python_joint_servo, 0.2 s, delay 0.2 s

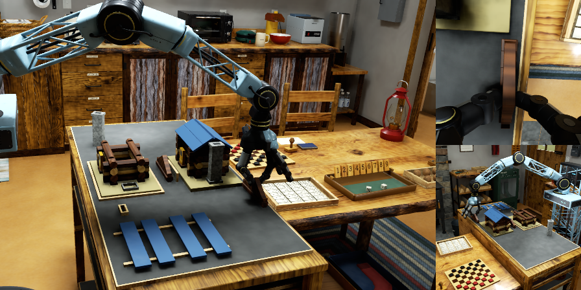R joints 30 61 22 66 -22 56 -7, 877 -276 939, 3 0 -100, 100 0 3, 9, tips 0 -17 174, 30 106 171, 0 15 177, -30 108 170. Torso joints 578. Camera 226 -1469 1564, 37 86 -36, 93 -37 7
arm.servo_j([0.520, 1.057, 0.375, 1.144, -0.387, 0.978, -0.117])
arm.gripper.move(0.009)
arm.move_thumb(0.000, -0.017, 0.174)
arm.move_index(0.030, 0.106, 0.171)
arm.move_middle(0.000, 0.015, 0.177)
arm.move_ring(-0.030, 0.108, 0.170)
torso.move(0.578)

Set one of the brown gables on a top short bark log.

arm.servo_j([0.520, 1.020, 0.374, 1.149, -0.371, 1.006, -0.098])
arm.gripper.move(0.000)
arm.move_thumb(0.000, 0.009, 0.161)
arm.move_index(0.030, 0.100, 0.175)
arm.move_middle(0.000, -0.025, 0.154)
arm.move_ring(-0.030, 0.105, 0.171)
